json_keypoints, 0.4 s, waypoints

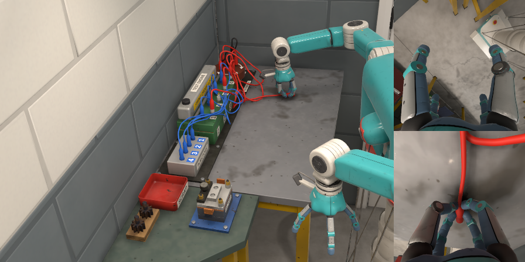R 316 -606 817, -12 0 -99, -65 -75 8, 13, tips 0 -10 122, 12 0 122, 0 17 122, -15 0 122. L 328 346 984, -1 -1 -100, -1 -100 1, 126, tips 0 73 123, 73 0 123, 0 -73 123, -73 0 123. Base. Camera 528 1243 1881, 8 -83 -55, -100 -4 -9
{"right": {"points": [331.4, -605.4, 935.6, 327.3, -593.2, 815.2, 305.6, -618.3, 818.0], "thumb": [0.0, -9.8, 121.8], "index": [12.0, 0.0, 121.8], "middle": [0.0, 16.9, 122.2], "ring": [-14.8, 0.0, 121.9]}, "left": {"points": [328.4, 346.3, 1104.1, 327.2, 272.6, 984.5, 328.2, 418.7, 983.8], "thumb": [0.0, 72.7, 123.1], "index": [72.8, 0.0, 123.1], "middle": [0.0, -72.8, 123.1], "ring": [-72.8, 0.0, 123.1]}, "base": [0.0, 0.0, 0.000]}

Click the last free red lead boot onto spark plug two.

{"right": {"points": [354.8, -572.1, 1025.9, 391.0, -553.8, 912.5, 379.1, -569.3, 908.0], "thumb": [0.0, 9.5, 108.2], "index": [-15.9, 0.0, 101.0], "middle": [0.0, -12.1, 103.1], "ring": [13.8, 0.0, 101.9]}, "left": {"points": [328.2, 346.6, 1104.1, 327.1, 272.9, 984.5, 328.0, 419.0, 983.8]}}
